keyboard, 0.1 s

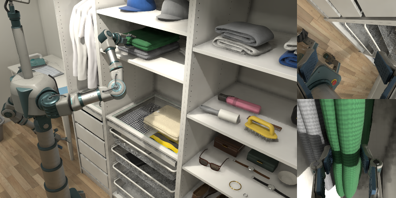R -97 542 1664, 66 33 67, 23 -94 24, 48. L -669 1454 1765, 66 73 17, 75 -66 -6, 96. Base. Camera 2133, 0 50 87, 100 0 0

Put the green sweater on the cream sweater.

R> a8 s9 x9
